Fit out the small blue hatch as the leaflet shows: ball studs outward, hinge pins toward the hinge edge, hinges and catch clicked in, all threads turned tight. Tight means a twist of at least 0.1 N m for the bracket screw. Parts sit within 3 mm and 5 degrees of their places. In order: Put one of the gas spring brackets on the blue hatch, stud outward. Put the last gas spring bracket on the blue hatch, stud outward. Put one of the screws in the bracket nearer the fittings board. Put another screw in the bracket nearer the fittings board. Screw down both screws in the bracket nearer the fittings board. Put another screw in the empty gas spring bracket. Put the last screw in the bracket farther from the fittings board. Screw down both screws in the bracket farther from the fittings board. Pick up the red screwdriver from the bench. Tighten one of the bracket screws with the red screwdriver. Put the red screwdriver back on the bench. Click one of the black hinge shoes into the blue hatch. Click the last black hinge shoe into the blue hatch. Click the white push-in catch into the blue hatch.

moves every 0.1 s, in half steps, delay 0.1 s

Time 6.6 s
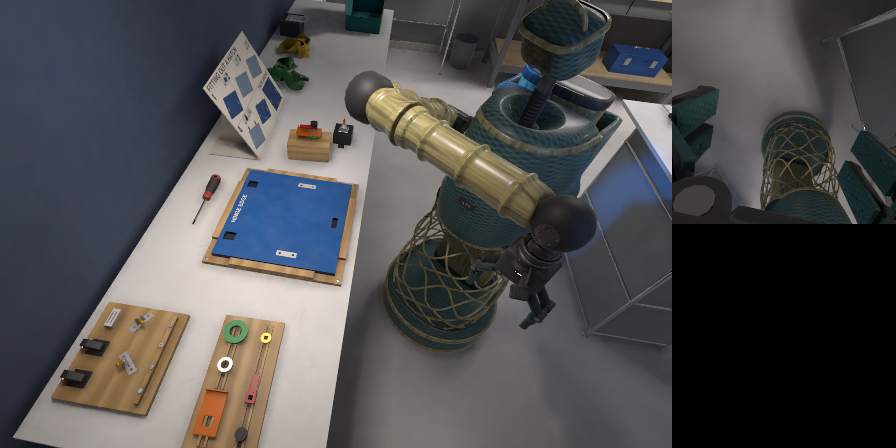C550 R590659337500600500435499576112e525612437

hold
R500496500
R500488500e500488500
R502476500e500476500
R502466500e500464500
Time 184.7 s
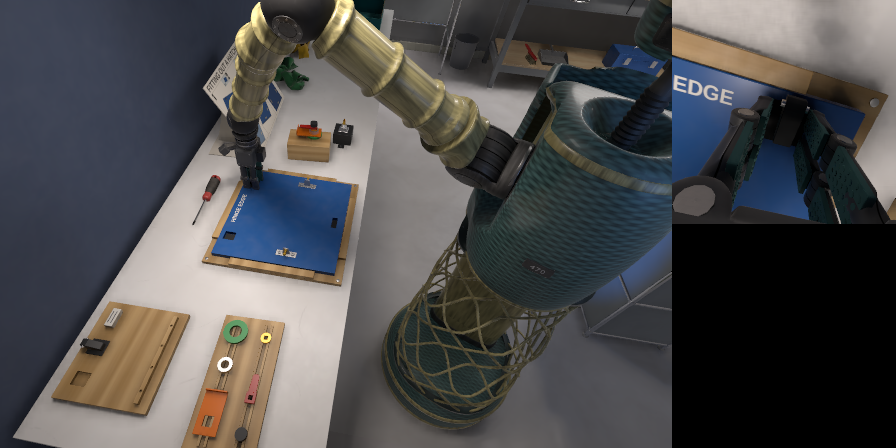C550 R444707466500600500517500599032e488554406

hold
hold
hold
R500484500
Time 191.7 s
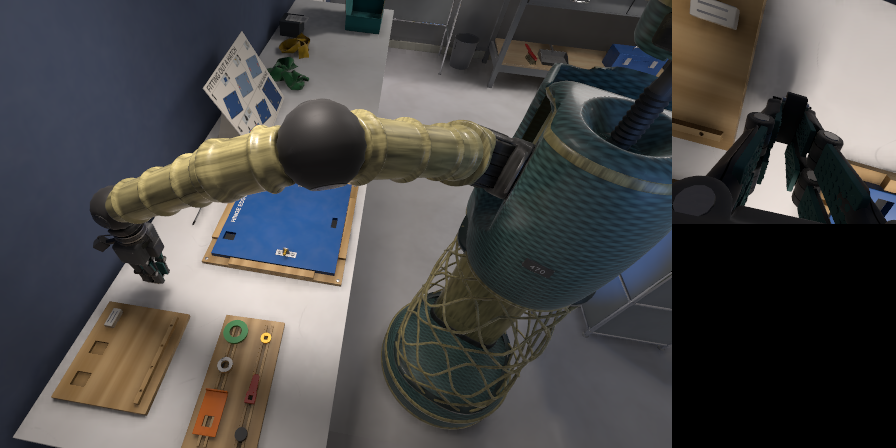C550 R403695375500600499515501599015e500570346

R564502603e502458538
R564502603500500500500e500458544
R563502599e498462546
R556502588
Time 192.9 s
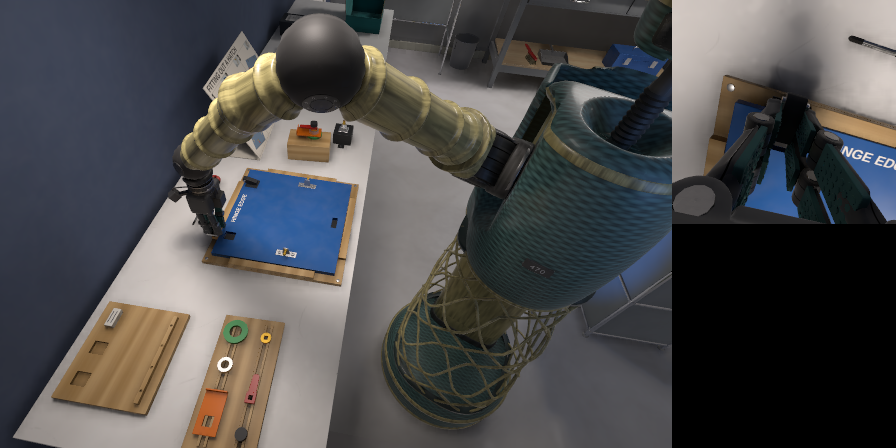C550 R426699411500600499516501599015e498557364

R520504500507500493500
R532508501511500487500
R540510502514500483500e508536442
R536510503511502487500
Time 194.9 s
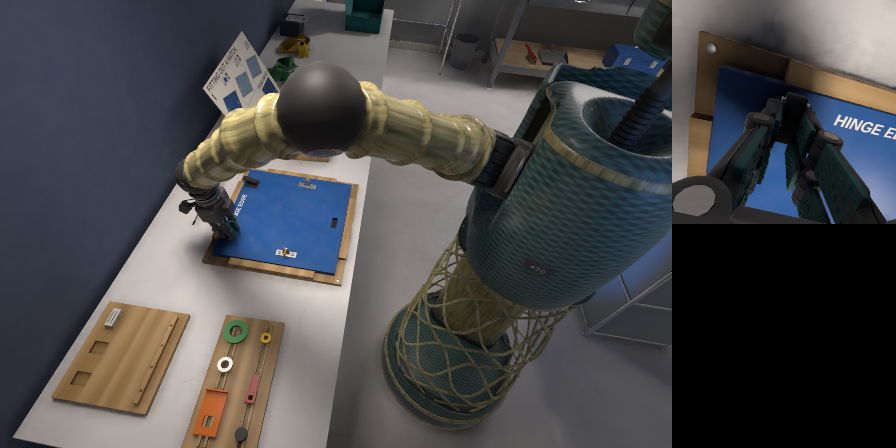C550 R434703411513599510516488598015e499566351

R502504502488500515500
R504504502486500517500
R504504502488500517500e501458556
R504508502493500509500
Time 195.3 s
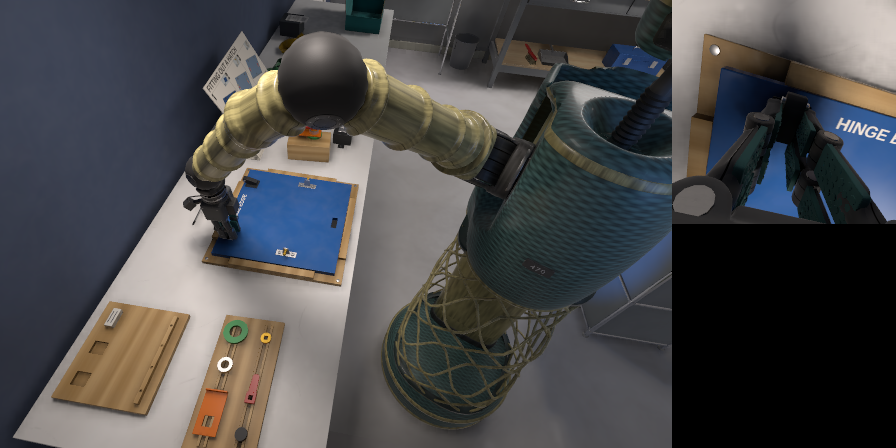C550 R435704412504600503516496599015e499559360

R502510502
R502508500
hold
hold
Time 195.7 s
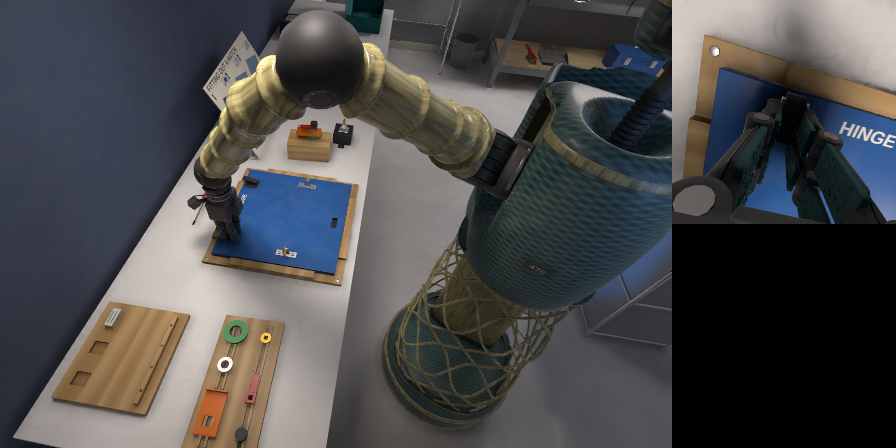C550 R435706412501600500516500599015e498557365

hold
R500508500
R500516500
R502526500
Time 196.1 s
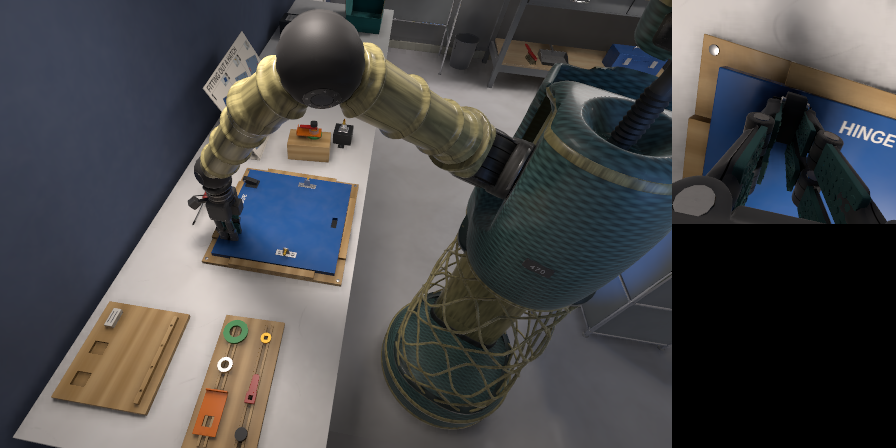C550 R435706412500600500516500599015e498557365

R500532500498500500500
R502532500
R502530500
R502522500
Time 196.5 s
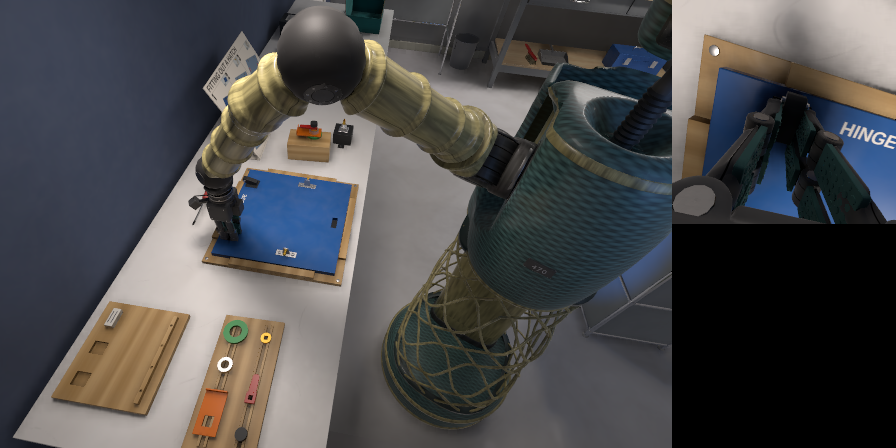C550 R435707412499600500516501599015e497557367

R502510500
R502500500
R502492500e505500488
R502490500e503502488
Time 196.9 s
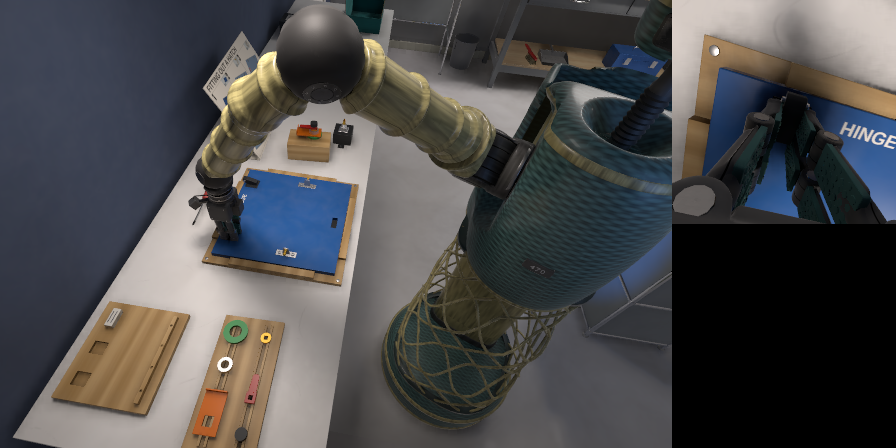C550 R435707412499600500516501599015e498556366

Re503500494
hold
hold
R502494500500500498517
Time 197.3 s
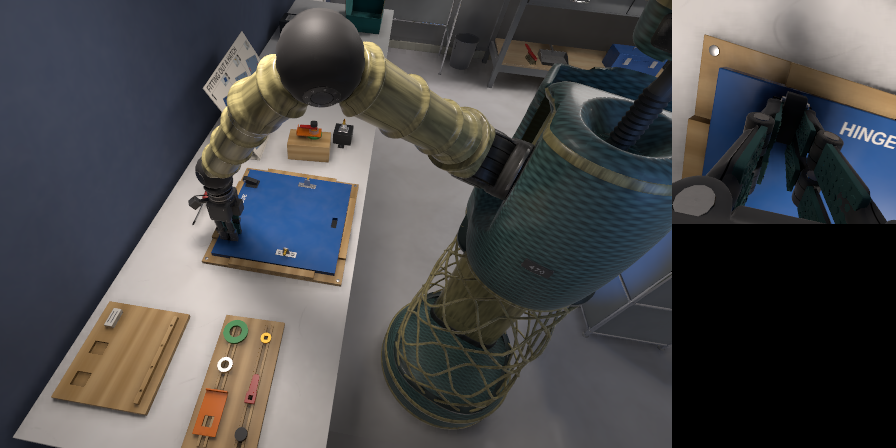C550 R435707412499600500516501599015e498556366

R502498498
R502498498
hold
hold
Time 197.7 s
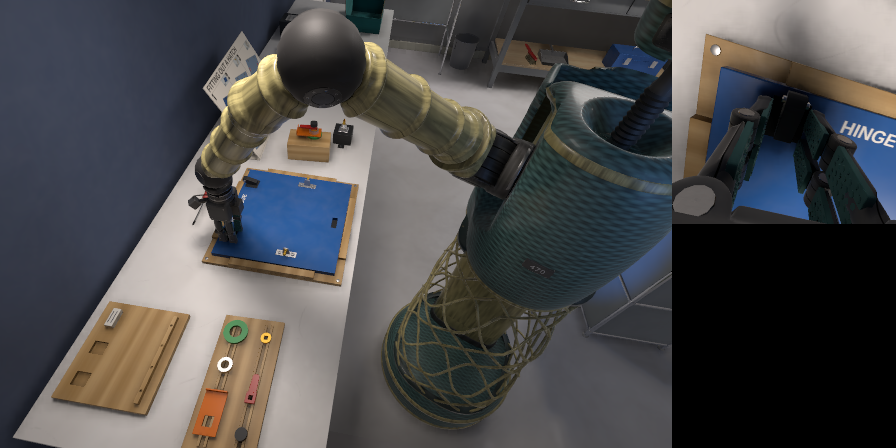C550 R435706412500600500516500599033e498557365

hold
hold
hold
hold
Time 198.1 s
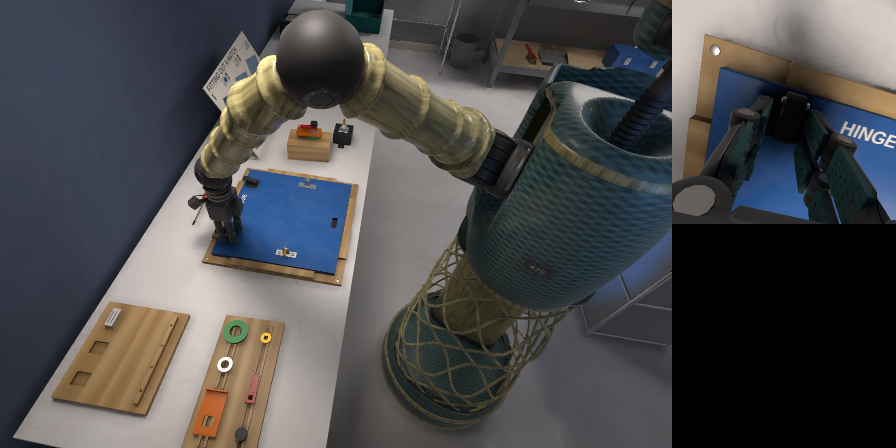C550 R435706412500600500516500599033e498557365

hold
hold
R502500498
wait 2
R500480500
R496460496500502500514
R486444483500512500500
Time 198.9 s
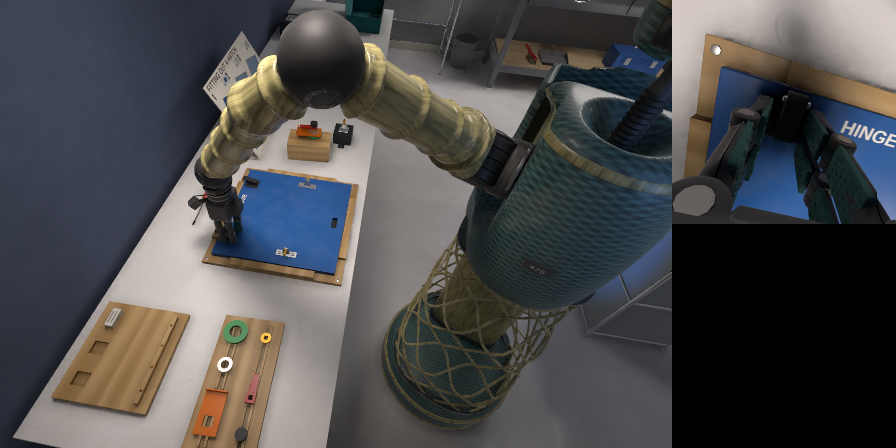C550 R435705412500600500516500599033e499556365

R469442465500524500500
R448462441500540500500e515534427
R429490423500554500500e502566416
R416504411500562498500e494580421
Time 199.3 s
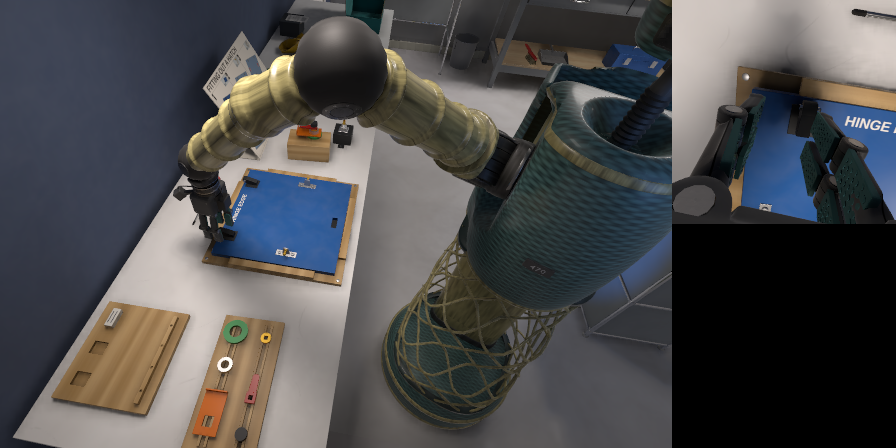C550 R429694405500600499534501594047e504557354

R414506409500564498500e491586431
R415504407500566500500e490584443
R415504407500566502500e488580455
R413502405500566502500e483580464
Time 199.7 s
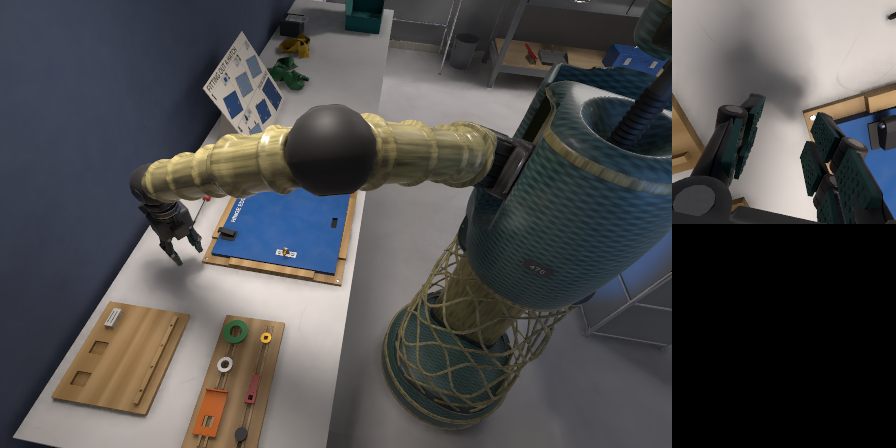C550 R410695385501600500574499567047e502576339

R413504407500566502500e478580476
R413506407498566502500e475580488
R416504411498564502500e468578499
R423502420498558502500e467570507
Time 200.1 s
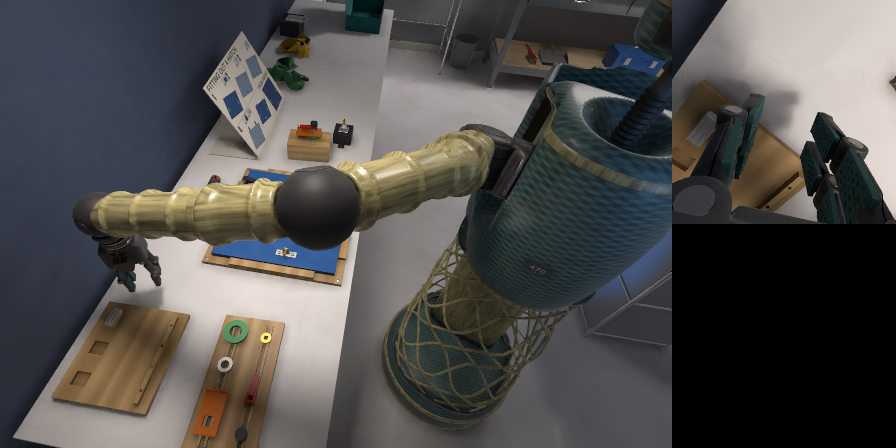C550 R390696364501600500597499523047e498594333

R434502431500550502500
R456510456500534502500
R474518475498518502500
R489512491
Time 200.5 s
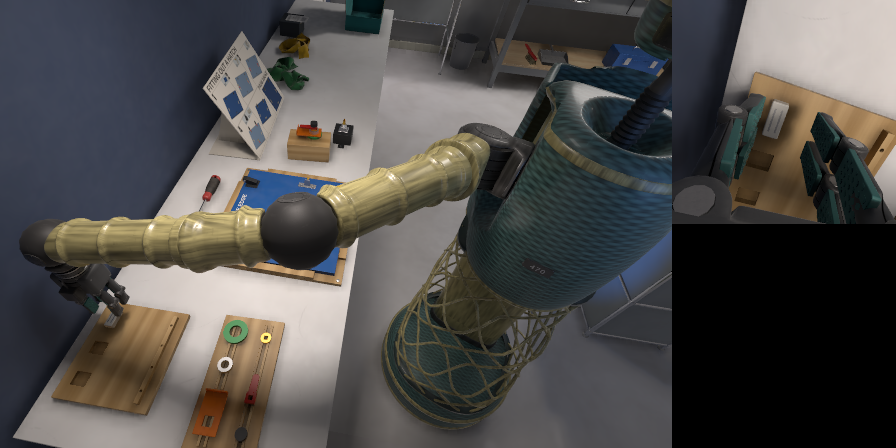C550 R377697349501600501599499487047e492608335

R498502498498502502500
hold
hold
hold
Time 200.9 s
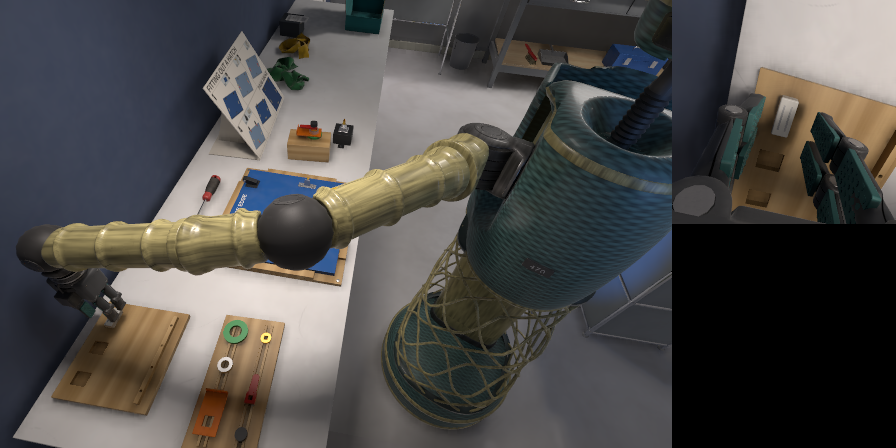C550 R375699348501600500599499484047e490609336

hold
R502498502
hold
hold
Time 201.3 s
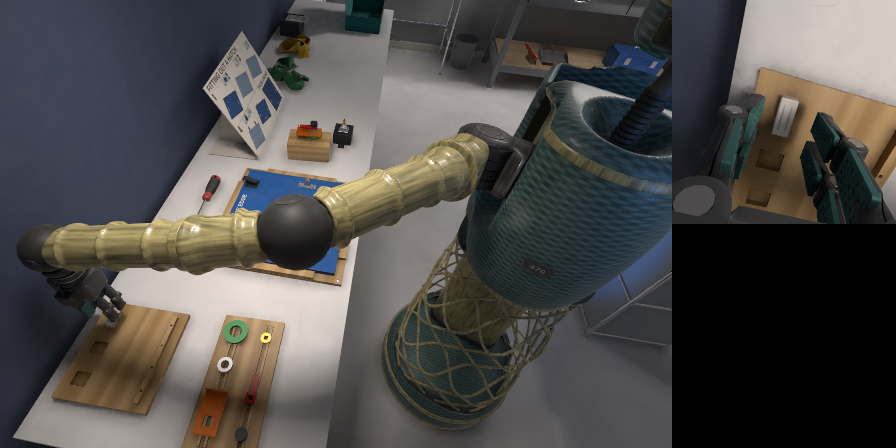C550 R375699348500600500599499484047e490609336

hold
R500526498500500500486
R502550496500498500500
R500550498e496534498
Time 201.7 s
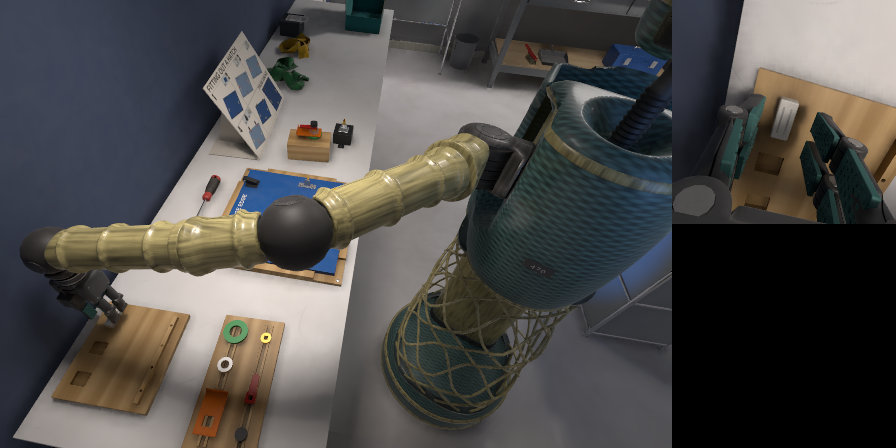C550 R375705348501600500599499484033e490612336

R500530498
R502512498500500502500
R504500498
hold
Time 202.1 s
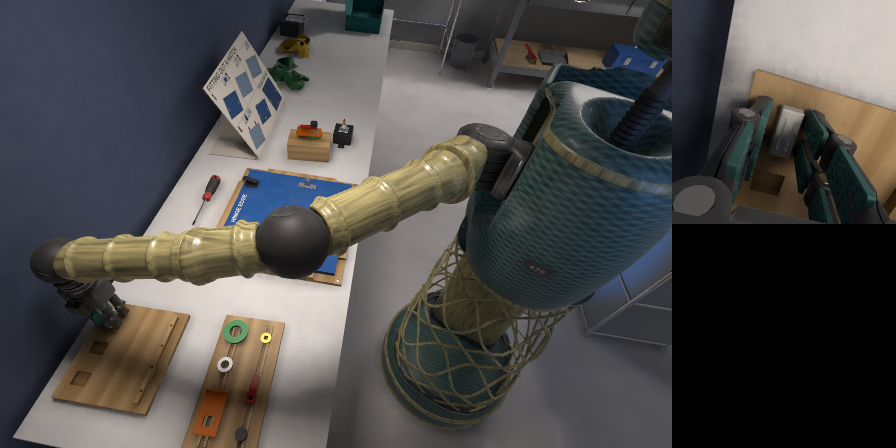C550 R375709348500600500599500485033e490615335

R500498500500500500468
hold
hold
hold
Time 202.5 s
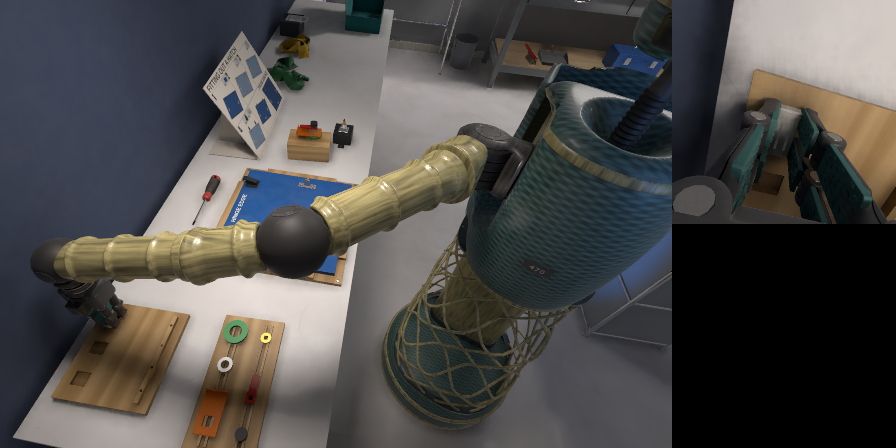C550 R375709348500600500599500485019e490615335

hold
hold
hold
R502498498
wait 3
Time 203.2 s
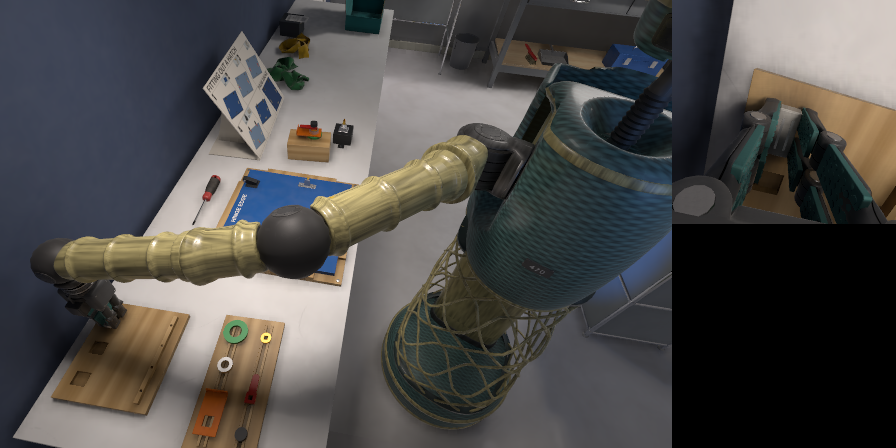C550 R375709348500600500599500485019e490615335

R504472498
R508446499
R520424496
R532416497e532446477
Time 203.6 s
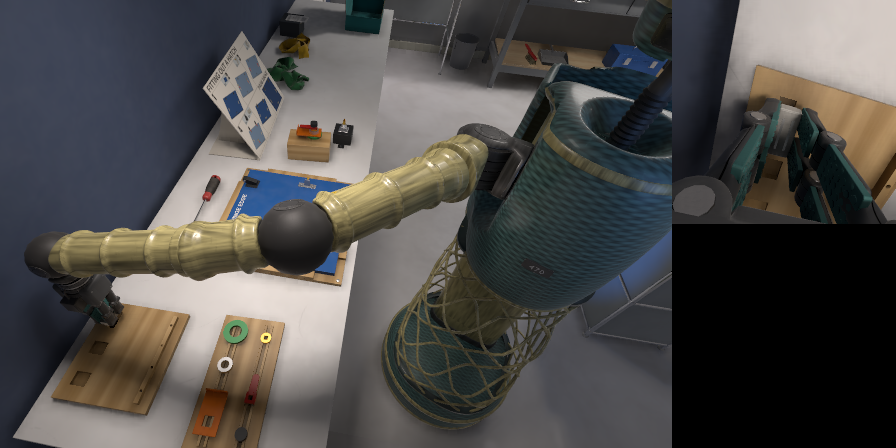C550 R376702347500600499599500485019e491611335

R528428497
R520454496
R510480499
hold
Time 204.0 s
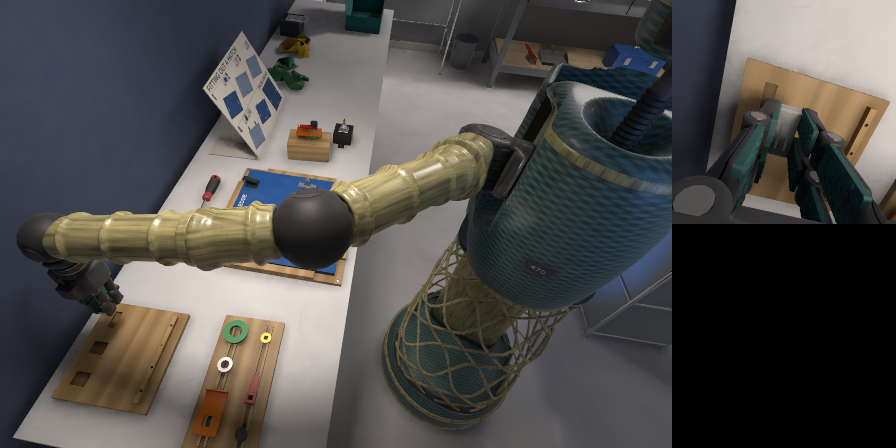C550 R381689346500600499599500485019e497601331

hold
hold
hold
B493500501
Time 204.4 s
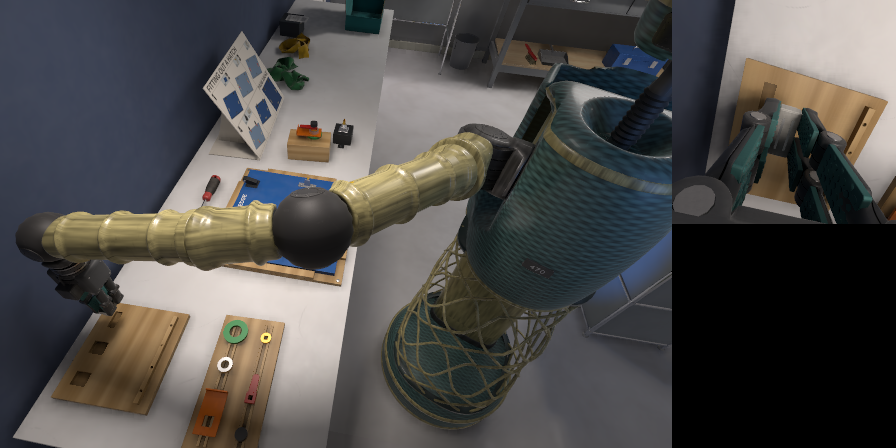C550 R381689347500600500599500485019e497601331

B482500503
B470500504
B459500505
B450500507
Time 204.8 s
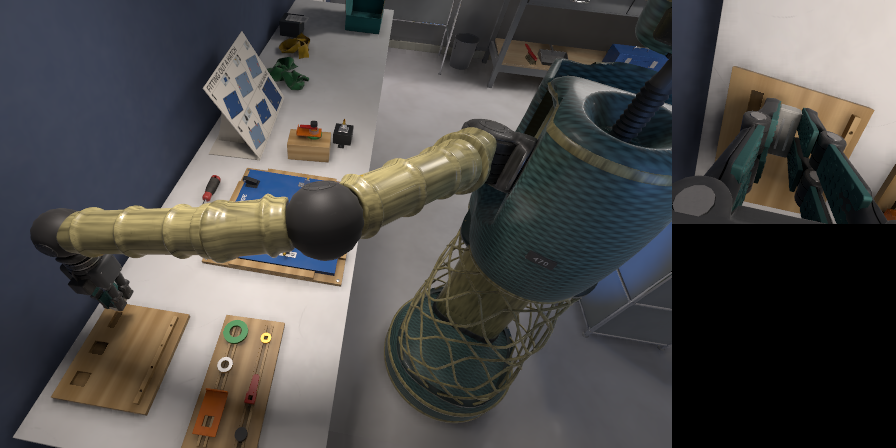C550 R387689352500600500599500486019e502601336

B443500508
B438500509
B436499510
B437499510
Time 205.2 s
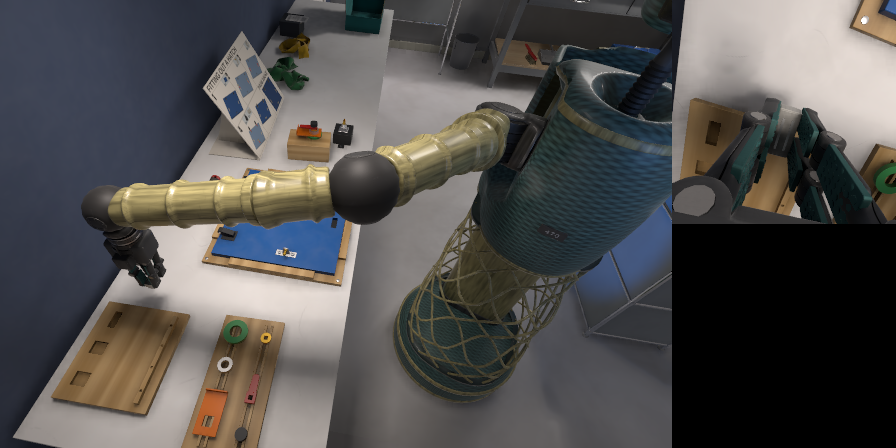C550 R404689368500600499599500489019e521601357

B442500508
B449500507
B458500507
B469500505
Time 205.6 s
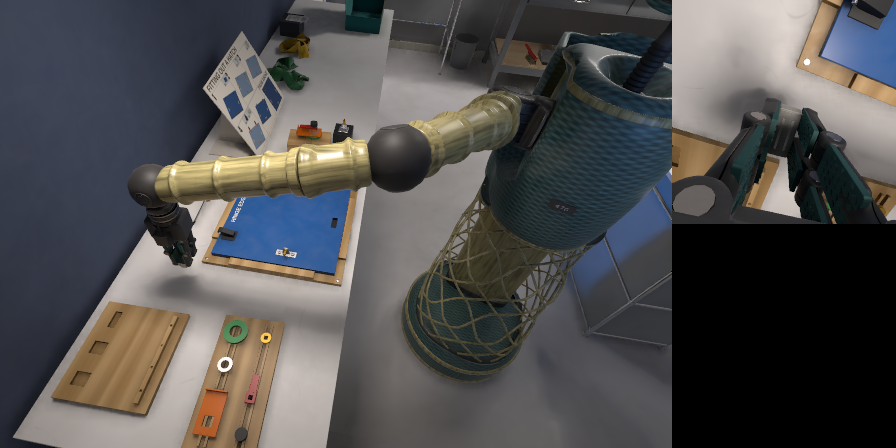C550 R416689381500600499600500491019e531600370

B481500503
hold
hold
hold
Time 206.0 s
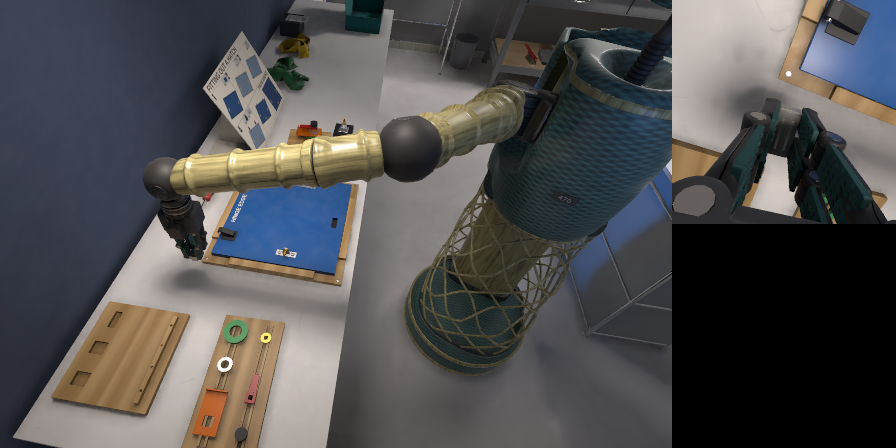C550 R420689385500600499600500492019e537601377

hold
hold
R513498507
R527504515
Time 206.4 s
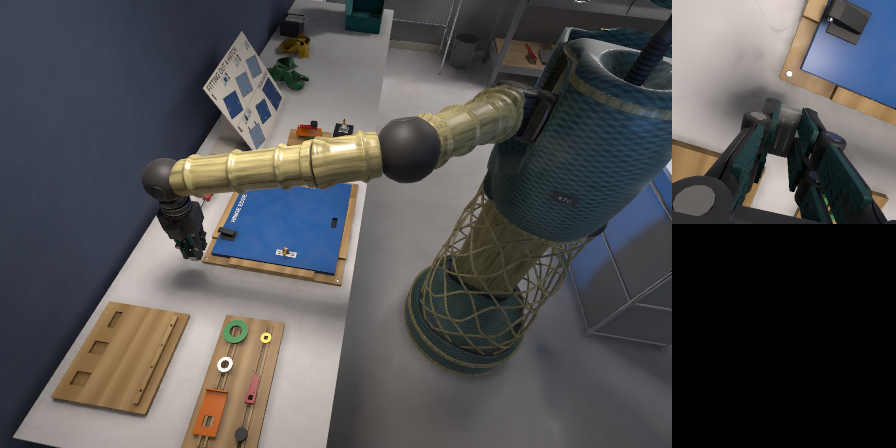C550 R421689385500600500600500492019e537601377

R551504529500502500500
R574502543e547466470
R591504555502502500500e555464467
R599508560502502498500e557460471
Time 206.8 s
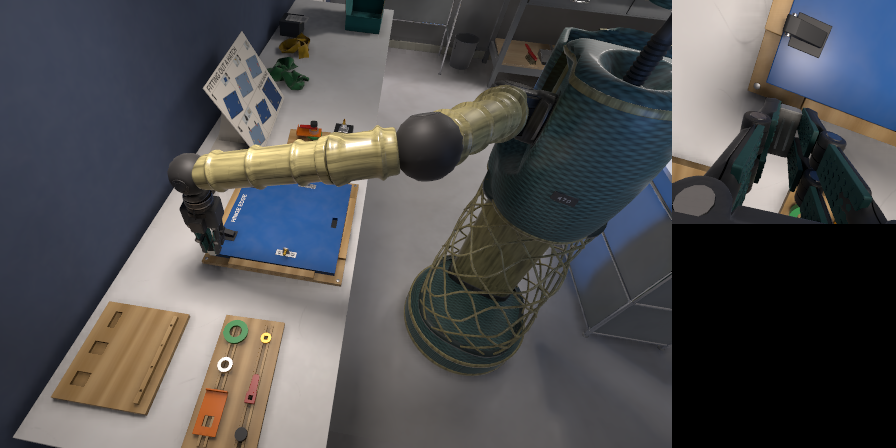C550 R436691394499600499600501490019e547592371

R600510562502504498500e554460477
R600510564e550462481
R602510564500502498500e548464485
R602508562500504498500e543464490
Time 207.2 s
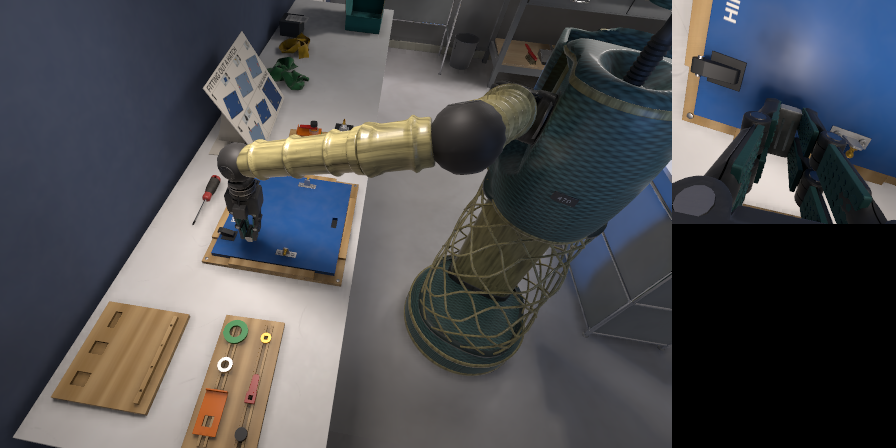C550 R457693408499600499599501488019e558583367

R602510562e541466492
R600510564502502498500e537468494
R600510564502502498500e532470497
R598510562500504498500e528472499
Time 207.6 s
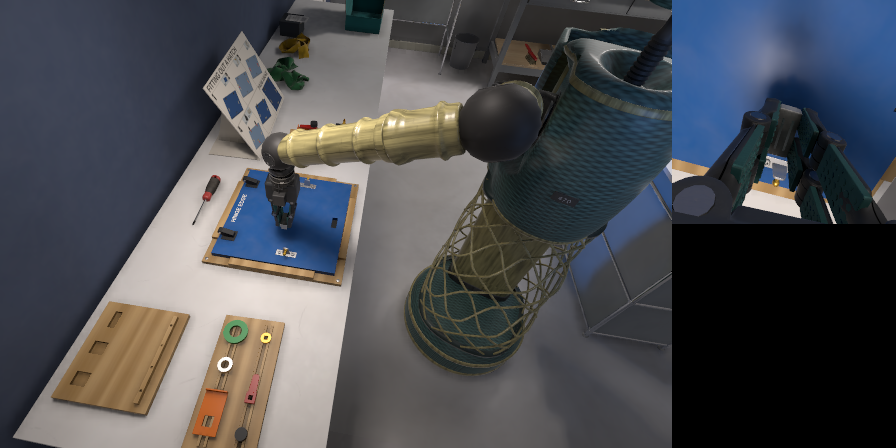C550 R477695420499600499599501486019e565577366

R593510557
R582508550502502498500
R559506536
R536504522e506494501
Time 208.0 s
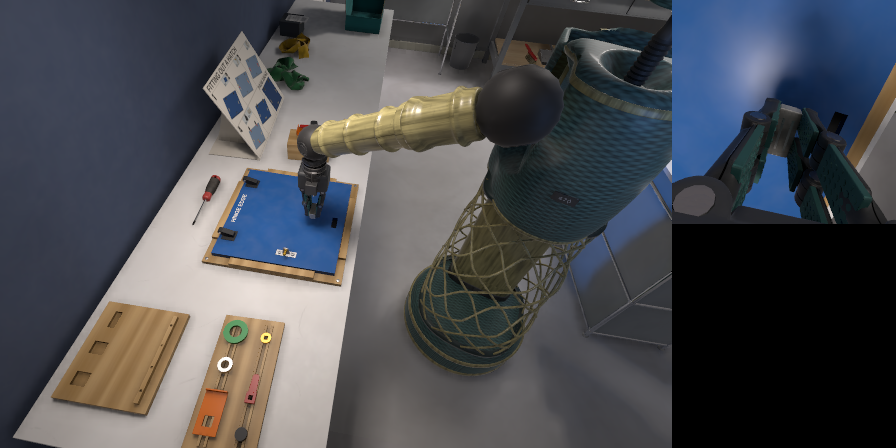C550 R496697431499600500599500484019e570571367

R515502510e502502498
R504500502e500502498
Re500502500
hold
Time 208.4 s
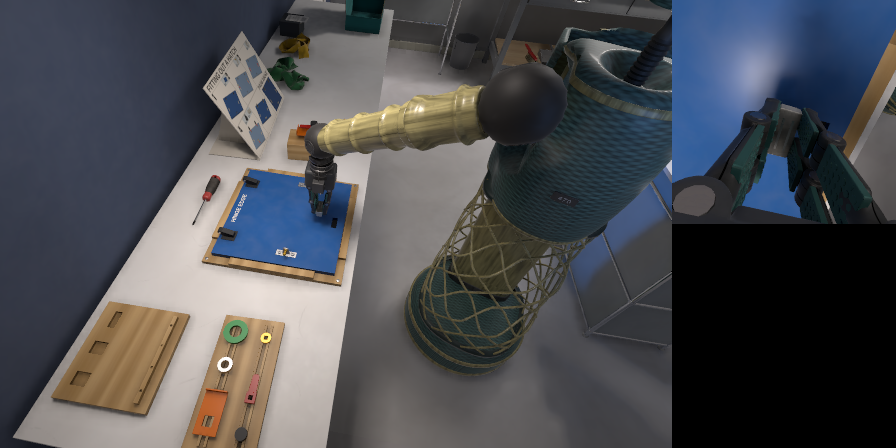C550 R499698433500600500599500484019e571570367

hold
hold
R504502496500502498500
R513504493501502494500
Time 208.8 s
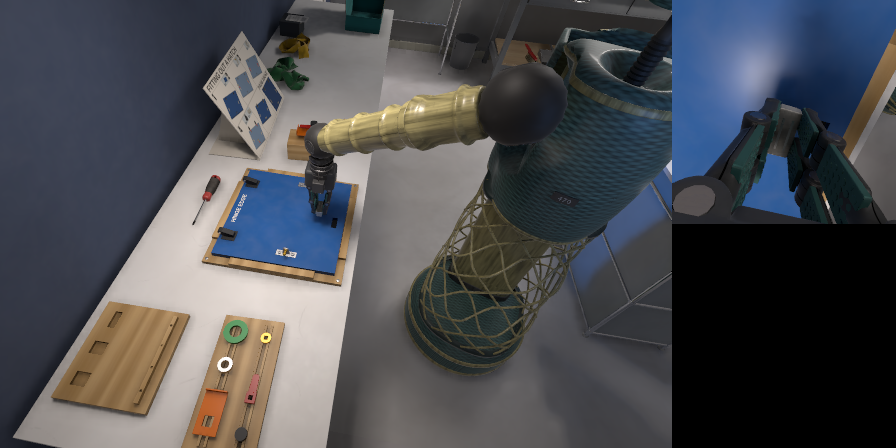C550 R499698433501600500599499483019e571570366

R523506488503500490500
R532510483505500486500
R536512479506500484500e516524477
R534512481504500484500e512522481
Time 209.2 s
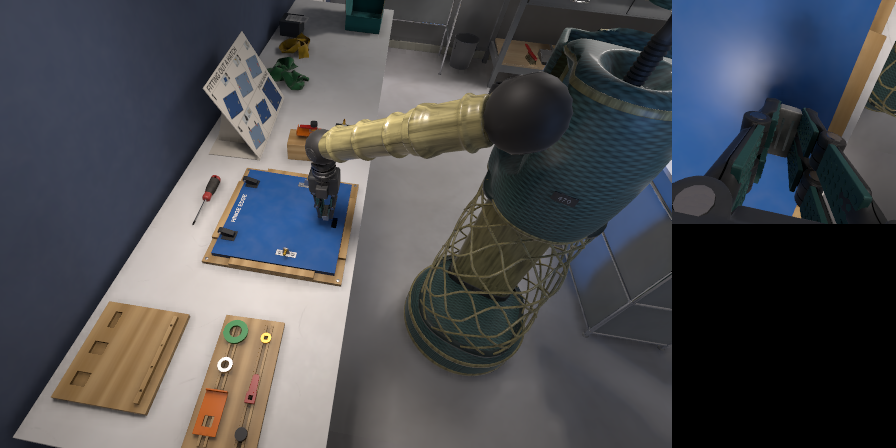C550 R504700430508600503598492483019e573572364

R525508486503500486500
R517504494
R508500497500500496500
hold
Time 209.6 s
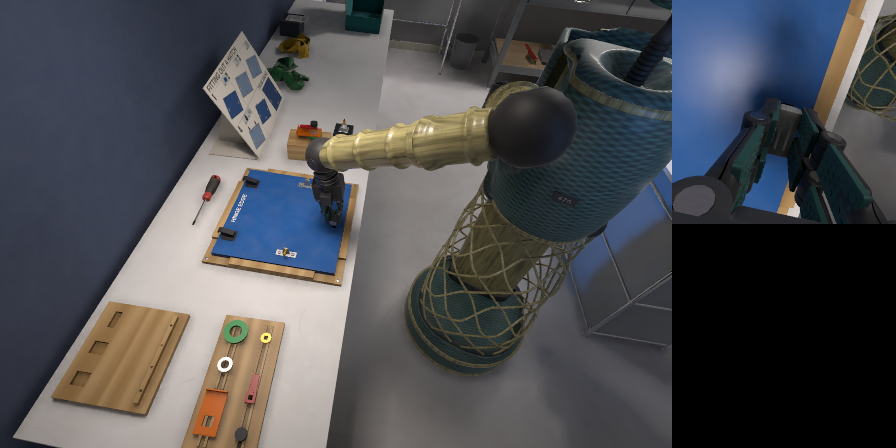C550 R509701428516599505597485483019e575576361

R500500500
hold
hold
hold
R500504500
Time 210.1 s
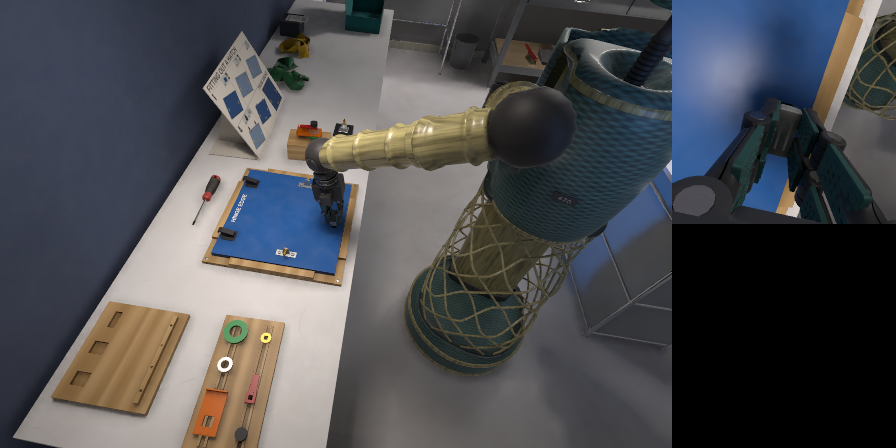C550 R509701428517598505597484483019e575576361

R500510500
R500510500
R500508500
R500504498
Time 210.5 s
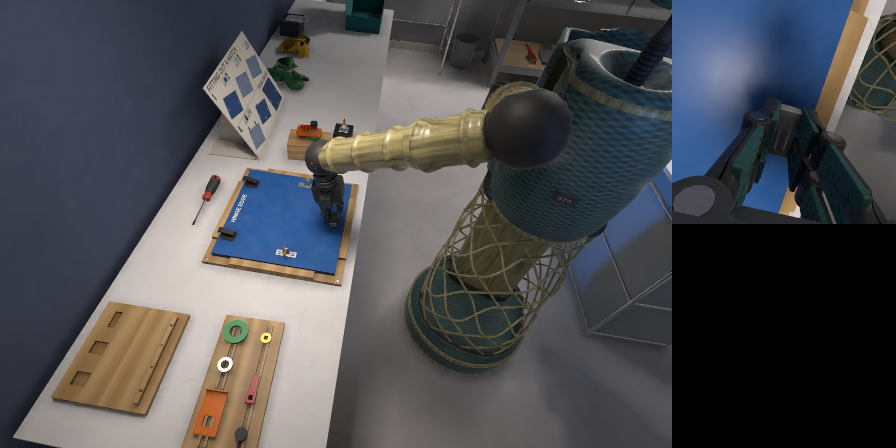C550 R509703428517598505597484483019e574577361

R498502496
R496500496
R496500498500500502500
R498500498497500510500
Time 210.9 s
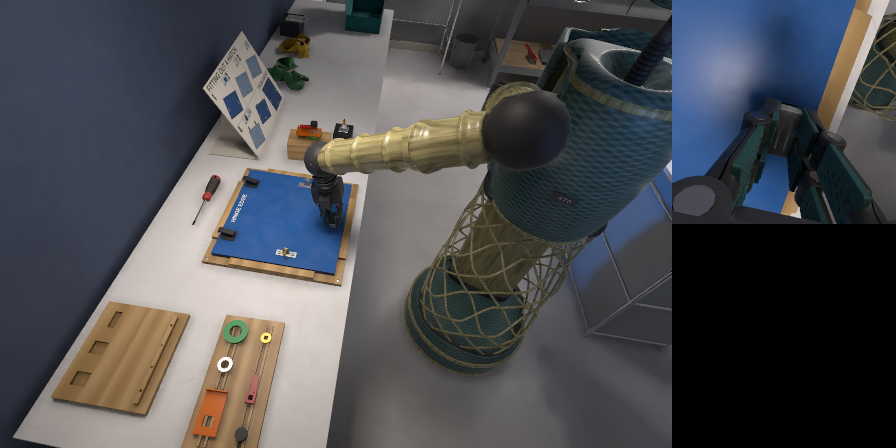C550 R508704427517598505597484483019e574577361

R502502498494500520500e516482504
R504504498492500523500
R504504498492500521500
R502508500
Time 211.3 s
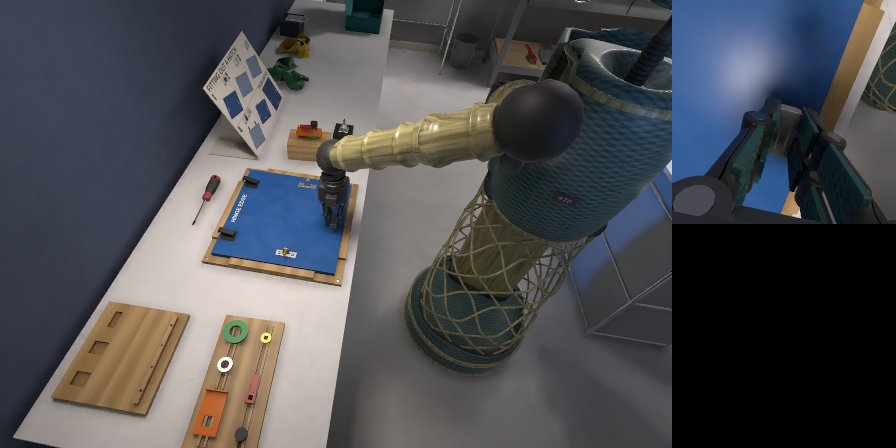C550 R509704428503600501599497483019e576574362

R502512500500500504500
R502510500
hold
hold
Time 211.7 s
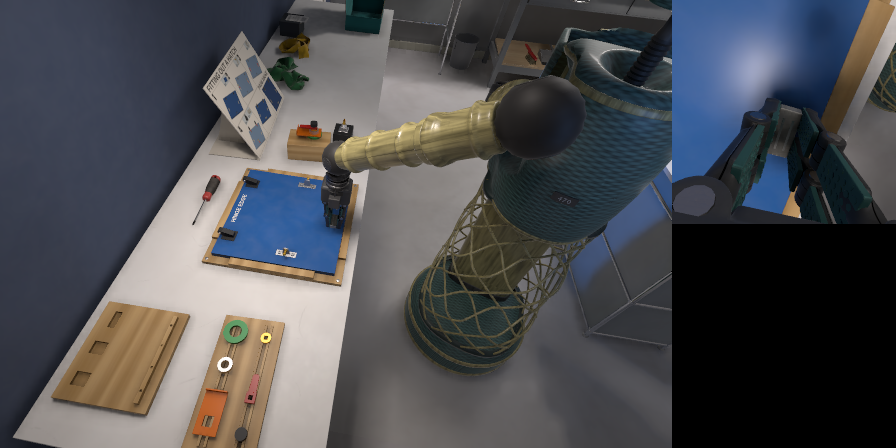C550 R510706428500600500599500483019e577572362

hold
R500500500
hold
R500502502e496506500
Re496506500
hold
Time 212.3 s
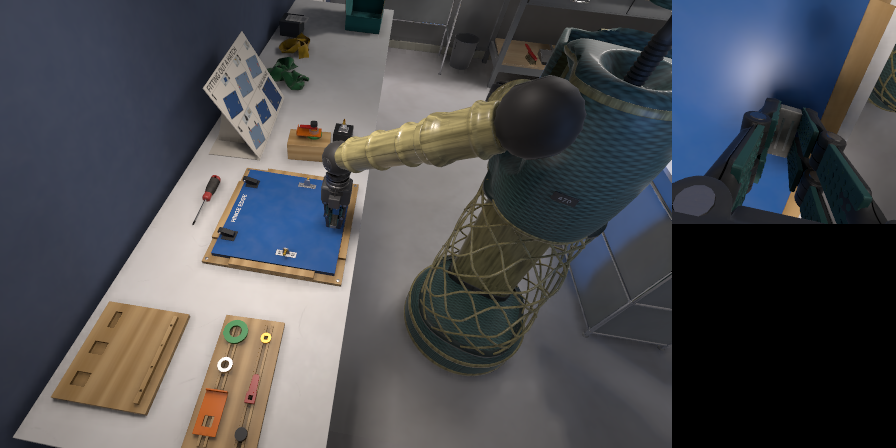C550 R510706428500600500599500483019e576573362

hold
R500512500
R500520500
R500528500
R500536502e482524496
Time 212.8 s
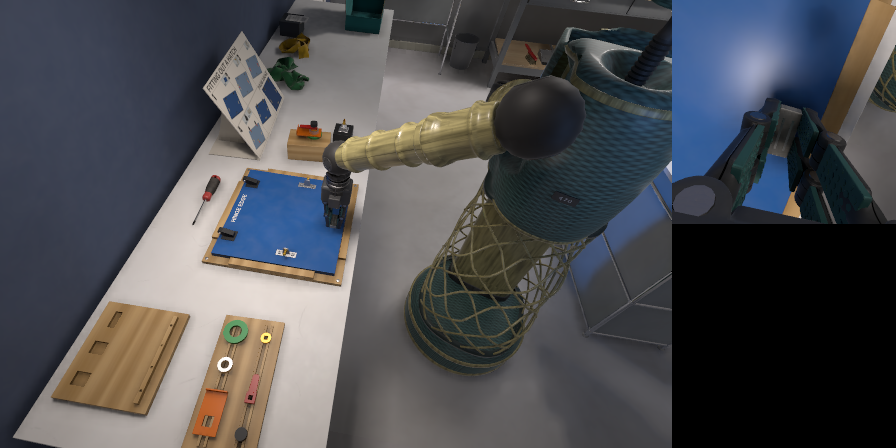C550 R510706428499600500599501483019e576573362

Re484526494
hold
R498524502
R498514502
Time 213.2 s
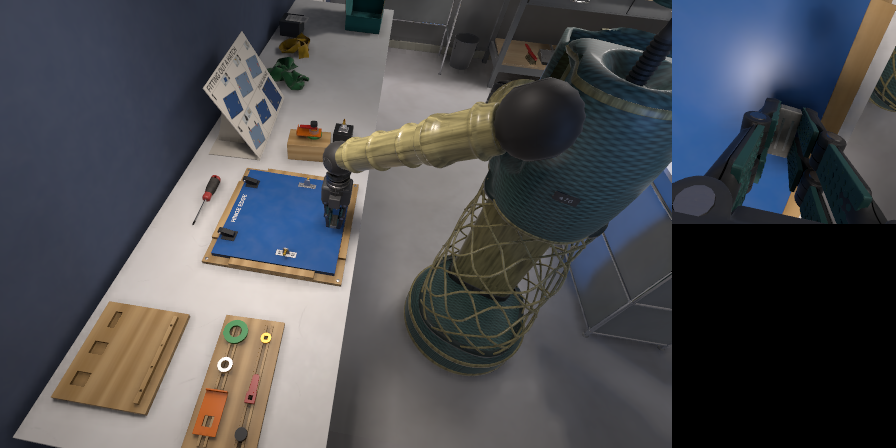C550 R510706428499600499599501483019e576573362

R498504502
R498496502
R498494502
hold
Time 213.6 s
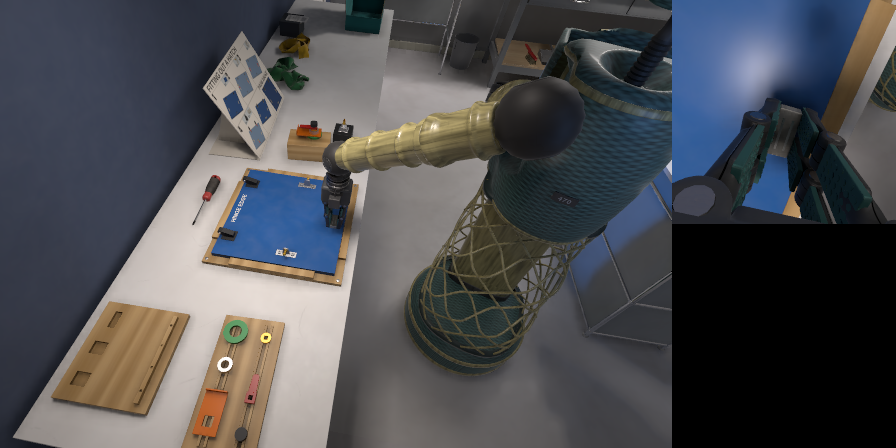C550 R510706428500600500599500483019e576573362

hold
R498496502500500500515
R498500502
R500502500
hold
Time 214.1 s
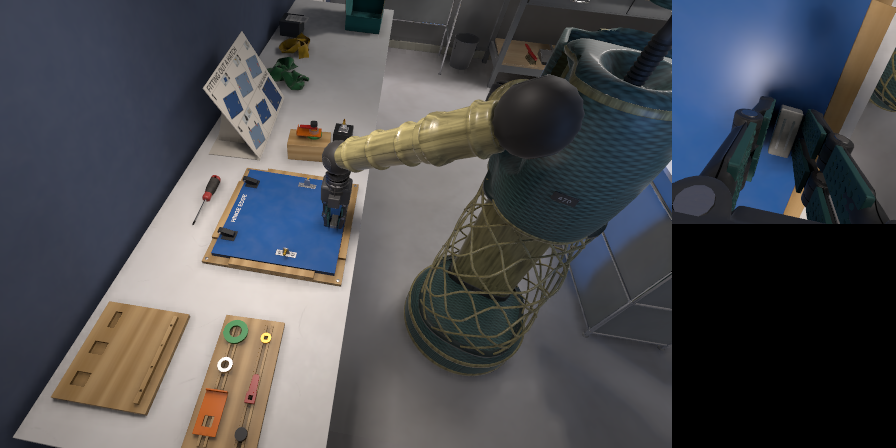C550 R509706428499600500599500483035e576572363

hold
hold
hold
hold
R498476500e512492499
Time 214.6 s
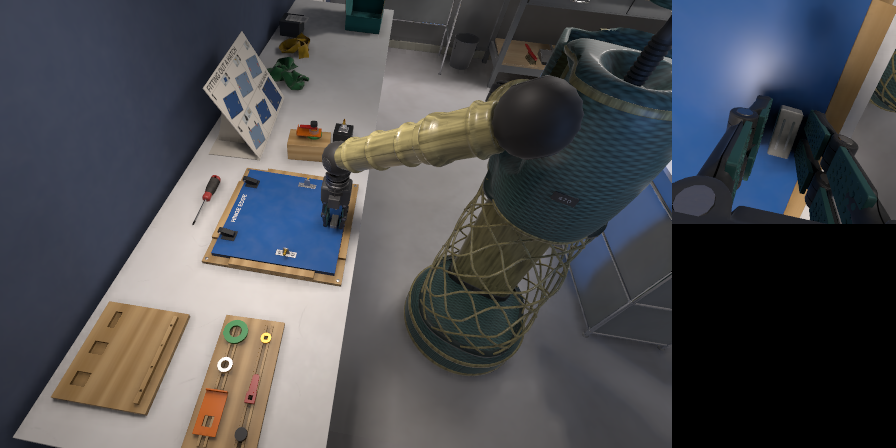C550 R509707428500600500599500483034e576573363

R492450497500500500540e524480502
R479428492500500500540e530470505
R461416488500500500540e525470508
R442414480500500500540e515476510
